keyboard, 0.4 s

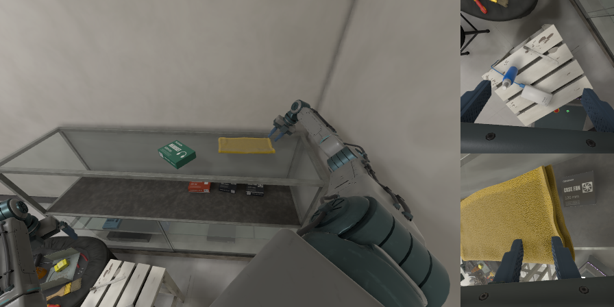R 241 510 788, -46 88 15, 85 48 -20, 34. L -627 626 252, 0 100 0, 75 0 67, 110. Camera 1617, 0 62 78, 100 0 0

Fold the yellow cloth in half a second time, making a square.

R> a8 r8 w8 k1 q7 l13 L> w1
